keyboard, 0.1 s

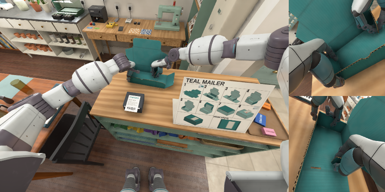R 93 625 632, -2 100 -5, -83 1 56, 0, tips 23 48 152, 30 67 154, 6 67 153. L -113 600 609, -13 99 7, -20 4 -98, 42, tips 21 -14 154, 25 -98 155, 9 -55 91. Base. Head 0 56. Camera 647, 0 82 57, 100 0 0

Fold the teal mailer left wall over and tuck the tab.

R> r3 thumb 0 -2 0 index 0 1 0 L> x1
